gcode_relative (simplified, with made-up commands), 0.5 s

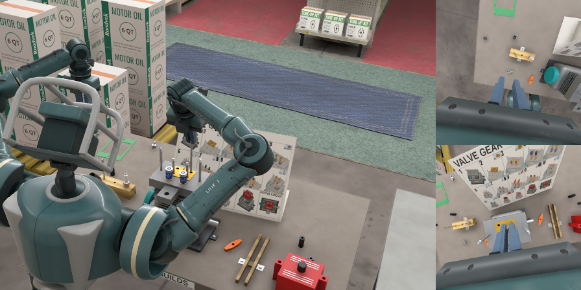R 468 -115 346, 35 0 -94, -1 -100 0, 5. L 479 282 342, 1 0 -100, 1 -100 0, 18. Base. Camera -722 -667 1165, 79 31 -54, 39 -92 5

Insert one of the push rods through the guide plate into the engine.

T1 G91 G1 X0.1 Y0.0 Z-8.7 A0.0 B0.0 C0.0 S0.0
